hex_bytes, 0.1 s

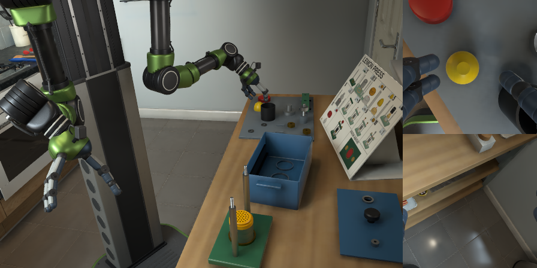R -287 453 621, 29 71 -64, -68 -32 -66, 126, tips 0 -75 146, 12 74 147, -12 74 147. L 187 632 1481, 36 90 23, 64 -5 -77, 60, tips 0 39 145, 12 -38 146, -12 -38 146. Base. Camera 707, -4 47 88, 100 9 0

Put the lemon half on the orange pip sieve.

8008008008008008000008008008008008008008008008007FC7FC80F8367F47DE85D800800800800800800800800800800800800
